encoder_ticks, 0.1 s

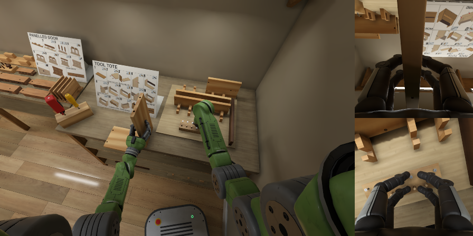R joints -2 3 24 65 17 -94 157, 570 -225 850, 25 -18 -95, -58 -82 0, 14, tips 18 -15 147, 18 15 146, -18 15 146, -18 -15 146. L joints -1 -33 67 20 162 -48 127, 569 106 940, 94 -35 0, 35 94 0, 9, tips 18 12 146, 18 -13 146, -18 -12 146, -18 12 145. Torso joints 827. Base. Camera 103 -10 1662, 55 -7 -83, -13 -99 0
2021,2086,2319,2793,2243,982,3831,14,18,-15,147,18,15,146,-18,15,146,-18,-15,146,2040,1669,2806,2272,3890,1498,3488,9,18,12,146,18,-13,146,-18,-12,146,-18,12,145,827,0,0,2048

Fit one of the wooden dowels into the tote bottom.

2021,2090,2309,2784,2233,1003,3825,14,18,-15,147,18,15,146,-18,15,146,-18,-15,146,2041,1670,2803,2272,3891,1495,3488,0,18,-21,125,18,34,108,-18,36,106,-18,-33,111,827,0,0,2048
